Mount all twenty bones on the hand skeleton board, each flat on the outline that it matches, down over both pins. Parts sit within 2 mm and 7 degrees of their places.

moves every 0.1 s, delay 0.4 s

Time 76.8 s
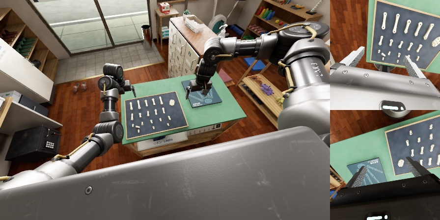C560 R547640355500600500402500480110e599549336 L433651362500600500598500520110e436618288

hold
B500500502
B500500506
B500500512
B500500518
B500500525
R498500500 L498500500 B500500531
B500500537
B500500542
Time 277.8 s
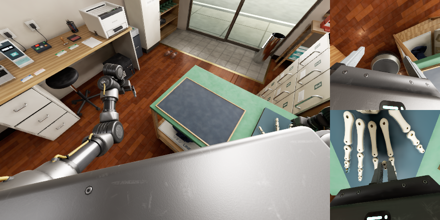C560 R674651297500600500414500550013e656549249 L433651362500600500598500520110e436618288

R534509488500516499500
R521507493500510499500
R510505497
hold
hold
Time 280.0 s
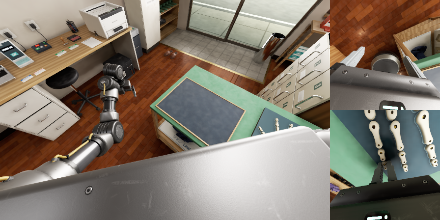C560 R706661284500600500452500588013e655554264 L433651362500600500598500520110e436618288

hold
R499500500
R499496500
R500487500
R500475500
R498464500
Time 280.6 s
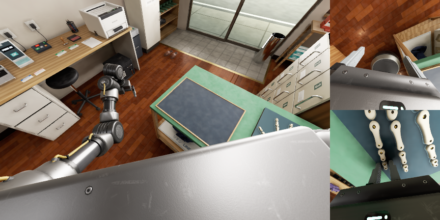C560 R706662284500600500452500588019e655554264 L433651362500600500598500520110e436618288

R491456501e502476477
R481453503 Le500500500
R467453507e500471465
R453453510e498474463
R442453512500500501540e496474465
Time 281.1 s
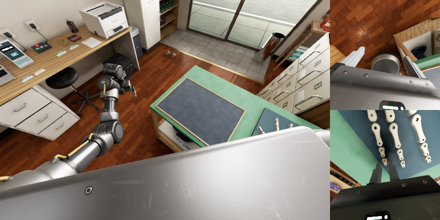C560 R705652284501600500452500588020e655548257 L433651362500600500598500520110e436618288

R434454513500500501540e493468472
R435461513500500501540e492466481
R442473511499500501540e494474492
R455486509499500501540e497485498
R470495506500500501540e498490501
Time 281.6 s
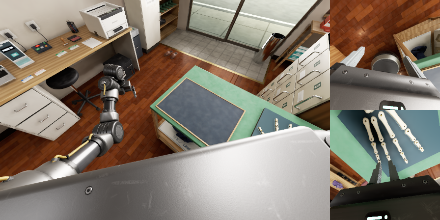C560 R689632288501600500452500588020e655538242 L433652362500600500598500520110e436618288

R483500503500500501539e499494502
Re499497501
hold
R499500500
hold
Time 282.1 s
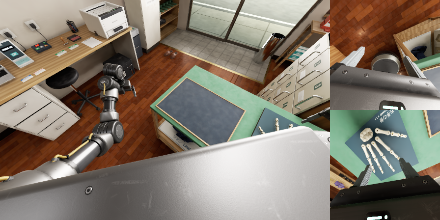C560 R664619293501600500452501587092e652526238 L433651362500600500598500520110e436618288

hold
hold
hold
hold
hold
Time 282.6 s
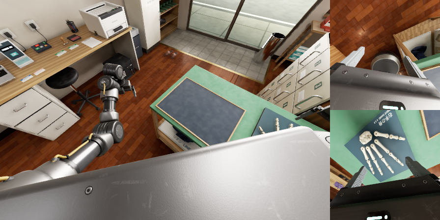C560 R663619293500600500452500587109e652526238 L433651362500600500598500520110e436618288

hold
hold
hold
hold
hold
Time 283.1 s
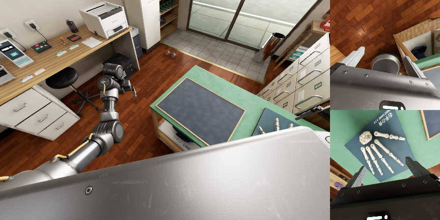C560 R663619293500600500452500587109e652526238 L433651362500600500598500520110e436618288

done
